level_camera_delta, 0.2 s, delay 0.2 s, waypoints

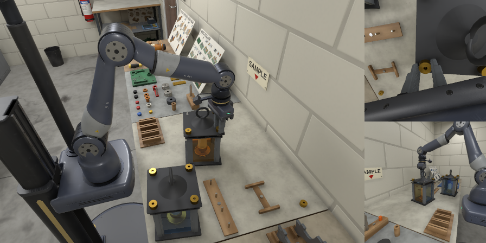R 111 598 692, 0 100 0, -37 0 93, 24. Base. Camera 1652, -3 63 78, 100 5 0

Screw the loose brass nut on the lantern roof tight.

R500501500500500500507 B500499500
